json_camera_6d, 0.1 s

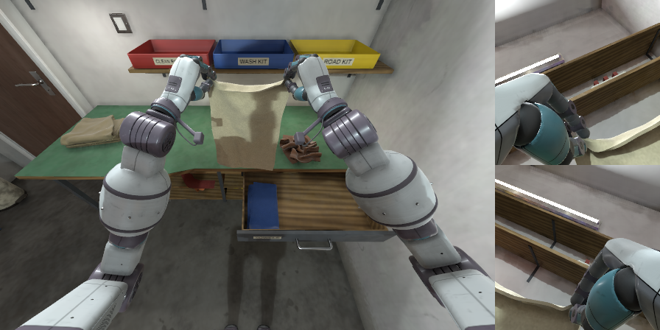R 124 -255 494, -29 -42 86, -11 -88 -47, 0, tips 20 49 152, 25 69 154, 6 69 154. L -118 -256 497, 28 -42 86, -11 88 47, 0, tips 22 -51 152, 34 -68 156, 7 -66 153. Base. Head 0 49. Camera 1464, 0 -66 -75
{"right": {"position": [0.124, -0.255, 0.494], "rotation": [-0.951, 0.232, -0.205, -0.114, -0.877, -0.466], "gripper": 0.000, "thumb": [0.020, 0.049, 0.152], "index": [0.025, 0.069, 0.154], "middle": [0.006, 0.069, 0.154]}, "left": {"position": [-0.118, -0.256, 0.497], "rotation": [0.952, 0.230, -0.200, -0.115, 0.878, 0.465], "gripper": 0.000, "thumb": [0.022, -0.051, 0.152], "index": [0.034, -0.068, 0.156], "middle": [0.007, -0.066, 0.153]}, "base": [0.000, 0.000, 0.000], "head": [-0.001, 0.849]}

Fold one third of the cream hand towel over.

{"right": {"position": [0.125, -0.233, 0.517], "rotation": [-0.951, 0.230, -0.207, -0.122, -0.892, -0.434], "gripper": 0.000, "thumb": [0.026, 0.078, 0.139], "index": [0.029, 0.048, 0.145], "middle": [0.006, 0.058, 0.149]}, "left": {"position": [-0.119, -0.232, 0.519], "rotation": [0.952, 0.229, -0.202, -0.123, 0.893, 0.434], "gripper": 0.000, "thumb": [0.026, -0.080, 0.139], "index": [0.028, -0.043, 0.145], "middle": [0.006, -0.058, 0.149]}, "base": [0.000, 0.000, 0.000], "head": [0.000, 0.848]}
